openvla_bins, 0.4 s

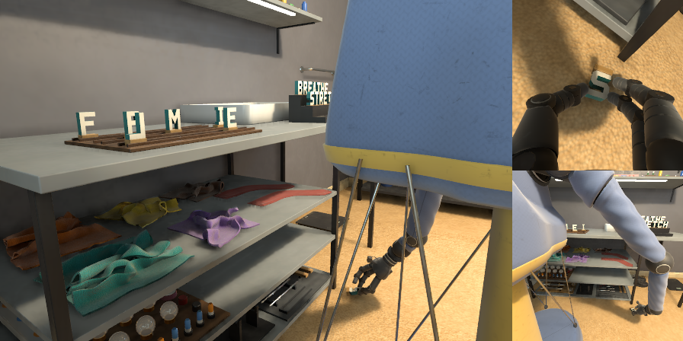R 475 532 1545, -57 75 34, 7 -37 93, 36, tips 0 -27 176, 15 35 178, -15 28 180. Base. Camera 906, -2 -98 -21

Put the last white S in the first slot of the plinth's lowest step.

146 108 109 128 128 128 35 128 128 128 128 128 128 128 128 128 128 128 128
